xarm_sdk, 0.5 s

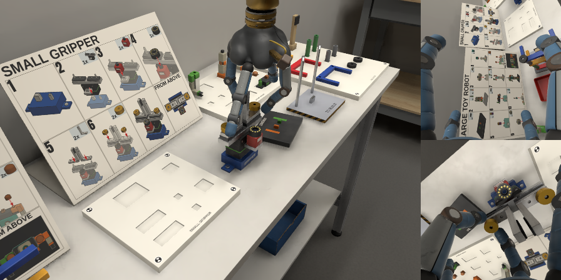R 704 -208 975, 0 0 -100, 96 27 0, 28, tips 0 -24 178, 138 0 165, 0 23 179, -131 0 169. L 659 499 1186, 51 -70 -50, -86 -48 -19, 195, tips 0 110 179, 110 0 179, 0 -110 179, -110 0 179. Camera 296 391 1387, 55 -60 -58, -75 -67 -1
right.set_servo_cartesian([704.2, -207.8, 974.7, -179.9, -0.1, 105.5])
right.set_gripper_position(122)
right.move_thumb(0.0, -24.2, 178.5)
right.move_index(137.9, 0.0, 164.6)
right.move_middle(0.0, 23.4, 178.6)
right.move_ring(-131.2, 0.0, 168.7)
left.set_servo_cartesian([658.7, 498.9, 1185.7, -159.6, -57.6, -78.0])
left.set_gripper_position(850)
left.move_thumb(0.0, 109.8, 178.8)
left.move_index(109.9, 0.0, 178.8)
left.move_middle(0.0, -109.9, 178.8)
left.move_ring(-109.9, 0.0, 178.8)

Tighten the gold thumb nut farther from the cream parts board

right.set_servo_cartesian([704.8, -207.3, 974.8, -180.1, -0.1, 139.7])
right.set_gripper_position(93)
right.move_thumb(0.0, -20.9, 178.6)
right.move_index(145.9, 0.0, 157.6)
right.move_middle(0.0, 21.0, 178.9)
right.move_ring(-146.2, 0.0, 157.7)
left.set_servo_cartesian([658.6, 498.9, 1185.8, -159.5, -57.6, -78.1])
